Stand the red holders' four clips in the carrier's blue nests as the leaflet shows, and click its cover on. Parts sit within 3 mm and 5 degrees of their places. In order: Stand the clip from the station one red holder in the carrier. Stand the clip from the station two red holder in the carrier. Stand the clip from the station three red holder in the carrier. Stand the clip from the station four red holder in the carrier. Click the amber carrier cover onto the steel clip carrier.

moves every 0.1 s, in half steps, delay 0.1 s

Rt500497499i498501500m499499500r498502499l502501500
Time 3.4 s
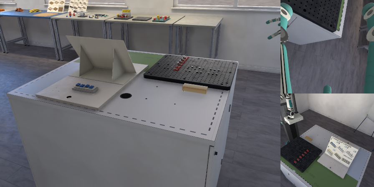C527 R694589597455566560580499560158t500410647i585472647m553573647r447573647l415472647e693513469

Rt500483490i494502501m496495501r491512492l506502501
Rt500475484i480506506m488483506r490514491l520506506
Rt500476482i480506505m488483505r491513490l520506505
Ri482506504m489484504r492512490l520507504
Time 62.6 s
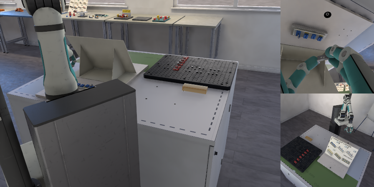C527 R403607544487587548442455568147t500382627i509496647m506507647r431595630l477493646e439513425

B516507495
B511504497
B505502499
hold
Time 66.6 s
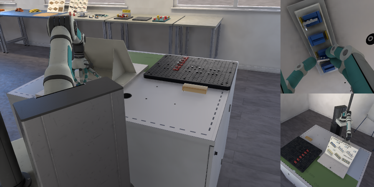C527 R411646583497599485400498507150t500382627i511495647m509512647r431595630l471491646e425550497

Rm500499500l500500501
Ri500500501m498498499l502501501
Ri498501500m498498499
hold
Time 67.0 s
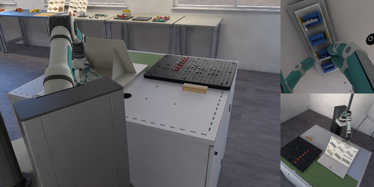C527 R412646583497599485400498507151t500382627i515494648m510512647r431595630l470490646e425550497

Rl501500500
R500498497i499501499
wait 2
R500496494i499502499
R500492494i499502499
R499486496i500501499
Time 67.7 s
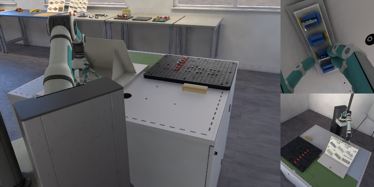C527 R411646582497599485400498507150t500382627i513496647m509511647r431595630l471491646e425549496

R500480497
R500468497i501499500
R499456496503500500500
R490444490508502500500
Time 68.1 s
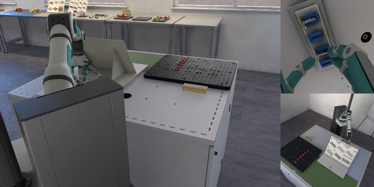C527 R411641582497599485400498507150t500382627i513496646m509512647r431595630l471491646e425548495

R480436480517506500500
R471432473525510503500
R466434468532510505500
R464438468534510506500
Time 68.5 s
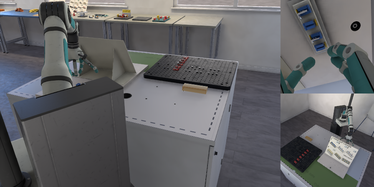C527 R406628578495600501401495512150t500382627i514496646m509512647r431595630l471491646e424536484

R462440467532512505500
R464442468532512505500
R466442468532512507500
R469448471528510509500
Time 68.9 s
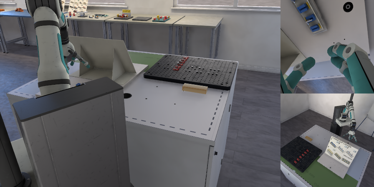C527 R398615572492596527402487518150t500382627i514496646m509512647r431595630l471491646e424522464

R473456476524508507500
R486474486514504503500
hold
hold
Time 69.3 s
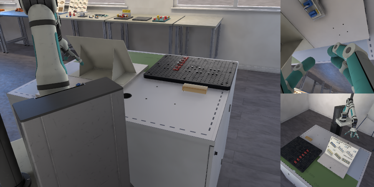C527 R393607569490591541404480520150t500382627i514496646m509512647r431595630l471491646e426517451

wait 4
R504498499
hold
hold
hold
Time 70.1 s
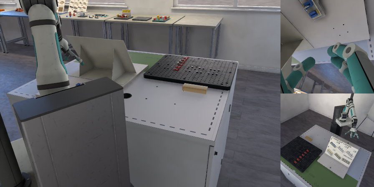C527 R393607569490591540404481520150t500382627i514496646m509512647r431595630l471491646e426517451

B498499500
B494497501
B487494503
B480490505
R506498497 B474487506
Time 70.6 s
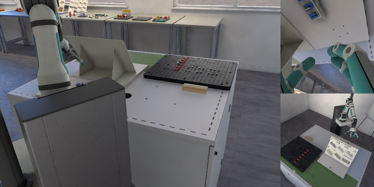C527 R395607567490591540404481520150t500382627i514496646m509512647r431595630l471491646e428517449

B468484507
B462481508
B456478509
B451476511
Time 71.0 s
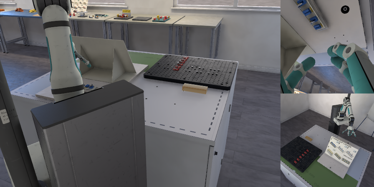C527 R405607559489591540404481518150t500382627i514496646m509512647r431595630l471491646e441517442

B448474512
B444472512
B441470513
B439469514
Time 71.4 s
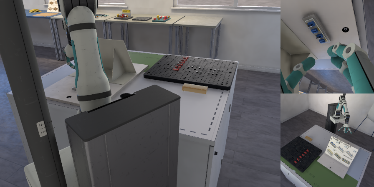C527 R423607546488591540403481515150t500382627i514496646m509512647r431595630l471491646e462517430

B438469514
B437468514
B437468514
B437468514
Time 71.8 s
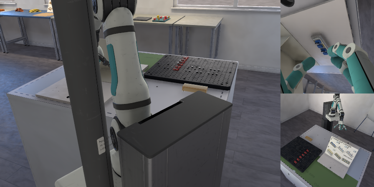C527 R444607530486591539402481510150t500382627i514496646m509512647r431595630l471491646e489517416

B439469514
B441470513
B444472512
B447474512
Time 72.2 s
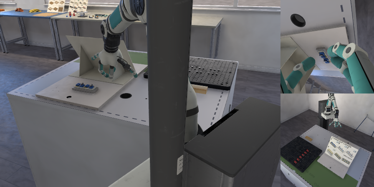C527 R466607516484591539402481506150t500382627i514496646m509512647r431595630l471491646e515517405

B451476511
B456478509
B462481508
B468484508
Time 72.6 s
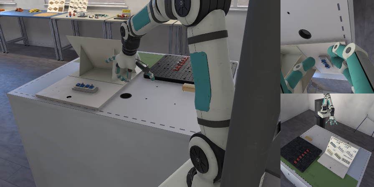C527 R485607506483591538402480503150t500382627i514496646m509512647r431595630l471491646e537517395

B473487506
B479490504
B486493503
B494496502
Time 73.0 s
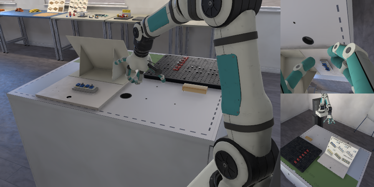C527 R495607500482591538402480501150t500382627i514496646m509512647r431595630l471491646e549517391

B497497501
B496492502
B491484504
B487476505
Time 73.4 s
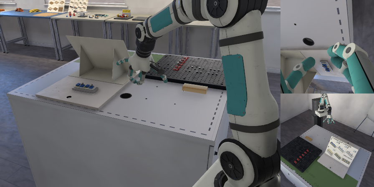C527 R496607500482591538402481501150t500382627i514496646m509512647r431595630l471491646e552517391

B483469507
B479462509
B476457510
B474453510
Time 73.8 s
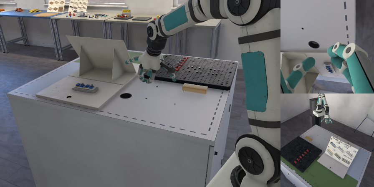C527 R508607502482591537402481499150t500382627i514496646m509512647r431595630l471491646e566517395

B473451511
B472449512
B472449512
B473450511
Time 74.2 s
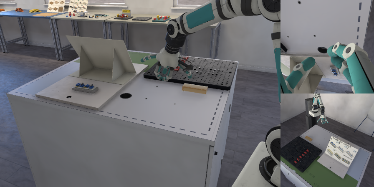C527 R526607508480591537402481495150t500382627i514496646m509512647r431595630l471491646e588517402

B474453510
B476456510
B479461509
B482468508
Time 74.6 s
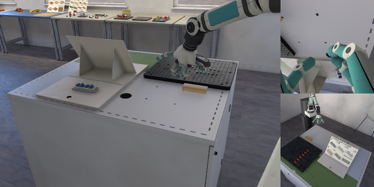C527 R544607514479591536402480492150t500382627i514496646m509512647r431595630l471491646e609517410

B486475506
B490482504
B494490502
B498496501
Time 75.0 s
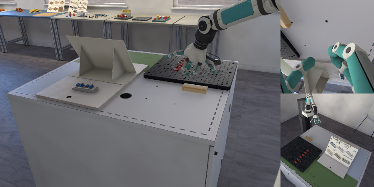C527 R554607517478591535402480490150t500382627i514496646m509512647r431595630l471491646e620517415

B501496501
B501491502
B501484503
B501479504
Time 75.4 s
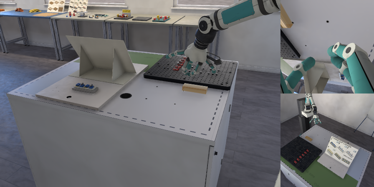C527 R555607518478591536402481490150t500382627i514496646m509512647r431595630l471491646e622517416

B502474505
B503469506
B503464507
B503459508
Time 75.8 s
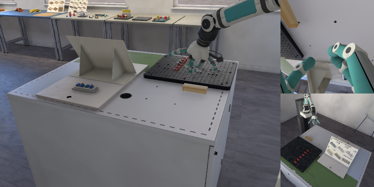C527 R559607526478591535403481488150t500382627i514496646m509512647r431595630l471491646e628517425

B504454509
B504450510
B504447511
R503498500 B505443511
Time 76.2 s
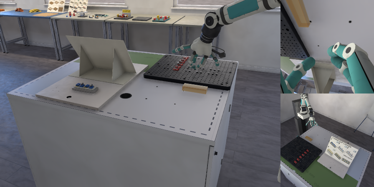C527 R566607541477591535403481486150t500382627i514496646m509512647r431595630l471491646e637517442

B505440512
B505437513
B505434513
B506431513
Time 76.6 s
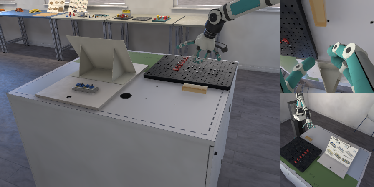C527 R574607560476591534404481482150t500382627i514496646m509512647r431595630l471491646e649517463

B506430514
B506429515
B506428515
B506427514
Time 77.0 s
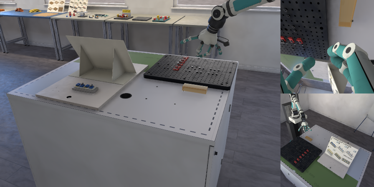C527 R583607583474591533404481478150t500382627i514496646m509512647r431595630l471491646e662517489

B506426514
B506426515
B506427515
B506429514
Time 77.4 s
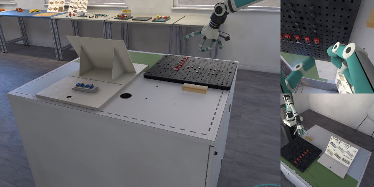C527 R591607607473591531405481474150t500382627i514496646m509512647r431595630l471491646e674517517

B506430514
B506432514
B506434513
B505436512
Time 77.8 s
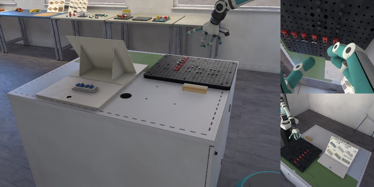C527 R598607631471591530407481470150t500382627i514496646m509512647r431595630l471491646e685517545

B505439512
B505443512
B504447511
B504450510
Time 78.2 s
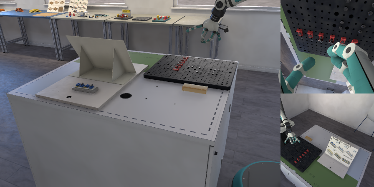C527 R603607652470591529408480466150t500382627i514496646m509512647r431595630l471491646e693517569

B504454509
B503459508
B503464507
B503468506
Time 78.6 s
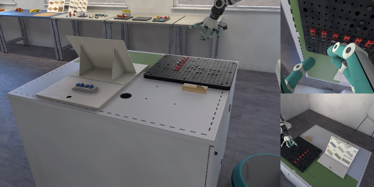C527 R606607668469591528409480464150t500382627i514496646m509512647r431595630l471491646e699517587

B502473505
B501479504
B501485504
B501490503
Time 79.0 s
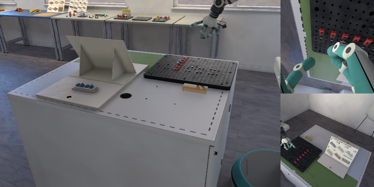C527 R608607678469591527409480462150t500382627i514496646m509512647r431595630l471491646e702517598

B500495501
hold
hold
hold
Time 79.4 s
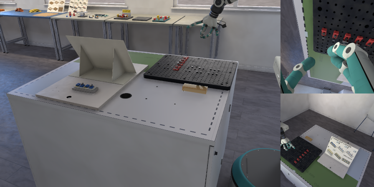C527 R609607679469591527410481462150t500382627i514496646m509512647r431595630l471491646e703517601

hold
R489512500496504499500
R475524497492508494500
R462536498487512493500
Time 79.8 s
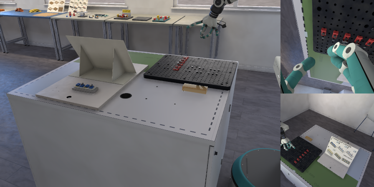C527 R608608679469591527409480463150t500382627i514496646m509511647r431595630l471491646e701517602

R453544498487514493500
R445552495485516490500
R439558495483518488500
R435562496483520488500
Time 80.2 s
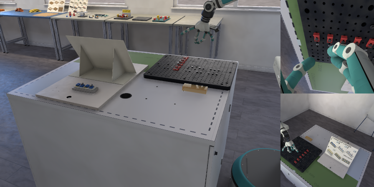C527 R597618678479596520405484475150t500382627i514496646m509511647r431595630l471491646e689524609

R435562496482520487500
R436560495483520488500
R441556496486520489500
R448548495489516489500
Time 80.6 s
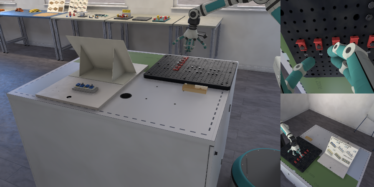C527 R583632677491599509401492492150t500382627i514496646m509512647r431595630l471491646e670539618

R456542495490514490500
R466534497492510494500
R476526498493508496500
R489512500
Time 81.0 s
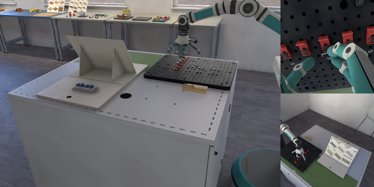C527 R573642676500600502400500503150t500382627i514496646m509511647r431595630l471491646e658556623

hold
R501496499500500500500
hold
hold
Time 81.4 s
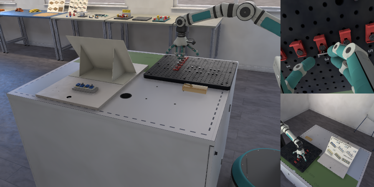C527 R571644676501600500400501505150t500382627i514496646m509511647r431595630l471491646e656560624

hold
hold
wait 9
R499512504500500503500
R496524510
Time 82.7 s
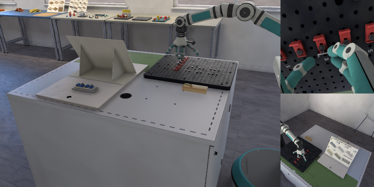C527 R571644676501600500400501505150t500382627i514496646m509511647r431595630l471491646e656560624

R498524507500502503500
R500518503
R503512500
R503510500
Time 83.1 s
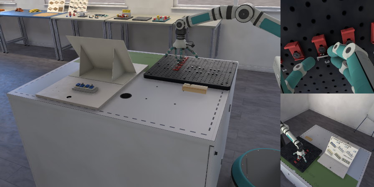C527 R570649677500600500400500506150t500382627i514496646m509511647r431595630l471491646e655563625

R503506500
hold
hold
hold
